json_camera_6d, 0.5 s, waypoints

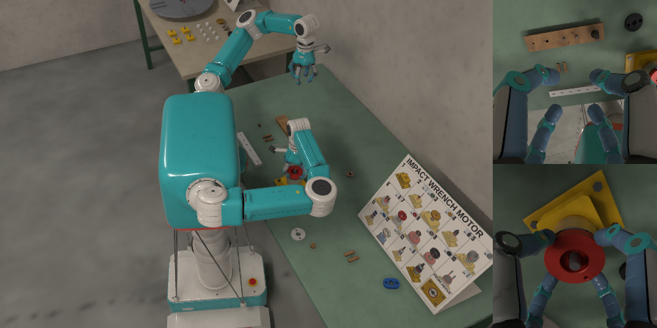R 181 27 1642, 2 69 73, 78 -46 42, 54, tips 0 -34 123, 34 0 123, 0 34 123, -34 0 123. L 212 -328 1663, 2 69 73, 86 36 -36, 43, tips 0 28 123, 28 0 123, 0 -28 123, -29 0 123. Base. Camera 1329, -2 -68 -73
{"right": {"position": [0.181, 0.027, 1.642], "rotation": [-0.622, -0.562, 0.545, 0.783, -0.462, 0.416], "gripper": 0.054, "thumb": [0.000, -0.034, 0.123], "index": [0.034, 0.000, 0.123], "middle": [0.000, 0.034, 0.123], "ring": [-0.034, 0.000, 0.123]}, "left": {"position": [0.212, -0.328, 1.663], "rotation": [0.507, -0.633, 0.585, 0.862, 0.357, -0.361], "gripper": 0.043, "thumb": [0.000, 0.028, 0.123], "index": [0.028, 0.000, 0.123], "middle": [0.000, -0.028, 0.123], "ring": [-0.029, 0.000, 0.123]}, "base": [0.000, 0.000, 0.000]}

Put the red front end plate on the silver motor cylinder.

{"right": {"position": [0.181, 0.030, 1.645], "rotation": [-0.622, -0.562, 0.545, 0.783, -0.463, 0.416], "gripper": 0.040, "thumb": [0.000, -0.023, 0.119], "index": [0.017, 0.000, 0.118], "middle": [-0.002, 0.017, 0.118], "ring": [-0.018, 0.000, 0.117]}, "left": {"position": [0.212, -0.328, 1.663], "rotation": [0.507, -0.633, 0.585, 0.862, 0.357, -0.361], "gripper": 0.044, "thumb": [0.000, 0.029, 0.123], "index": [0.029, 0.000, 0.123], "middle": [0.000, -0.029, 0.123], "ring": [-0.029, 0.000, 0.124]}, "base": [0.000, 0.000, 0.000]}
